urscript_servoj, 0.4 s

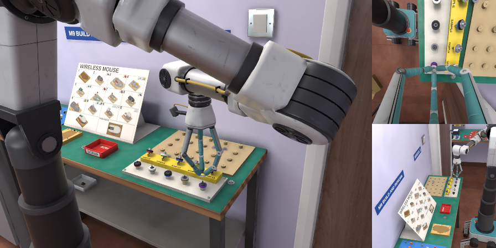R joints 32 60 -69 137 49 -89 96, 343 -215 75, 0 -1 -100, 91 -40 0, 11, tips 0 -11 199, 11 6 199, -10 6 199. Torso joints 487. Camera -267 -622 545, 73 55 -40, 58 -81 -5
servoj([0.5658, 1.0470, -1.2119, 2.3922, 0.8537, -1.5499, 1.6806])
rq_move(240)
set_thumb([0.000, -0.011, 0.199])
set_index([0.011, 0.006, 0.199])
set_middle([-0.010, 0.006, 0.199])
set_torso([0.487])

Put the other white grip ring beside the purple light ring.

servoj([0.5560, 1.0440, -1.2171, 2.3772, 0.8396, -1.5347, 1.6737])
rq_move(255)
set_thumb([0.000, -0.002, 0.195])
set_index([-0.002, -0.001, 0.194])
set_middle([0.003, -0.002, 0.194])
